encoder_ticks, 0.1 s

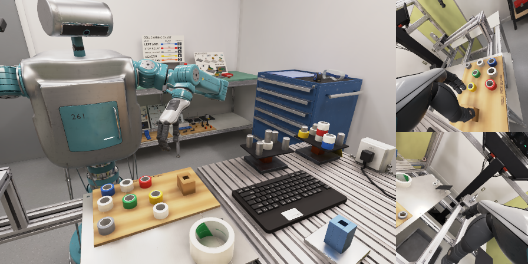R joints 125 47 -76 108 82 -96 60, 518 -203 340, 0 0 -100, 100 0 0, 96, tips 15 -12 123, 21 106 124, 4 106 125. L joints 64 66 -41 130 81 -74 10, 444 217 152, 0 1 -100, -68 73 0, 47, tips 15 -16 124, 24 -78 125, 7 -78 125. Torso joints 223. Camera 1064 21 453, -84 39 -38, 43 90 0
3468,2584,1178,3281,2982,954,2728,96,15,-12,123,21,106,124,4,106,125,2781,2796,1583,3525,2972,1208,2159,47,15,-16,124,24,-78,125,7,-78,125,223

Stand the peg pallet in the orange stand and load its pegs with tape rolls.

3467,2585,1178,3281,2982,955,2727,96,15,-12,123,21,106,124,4,106,125,2800,2684,1532,3541,2896,1171,2223,47,15,-15,124,24,-78,125,7,-78,125,223
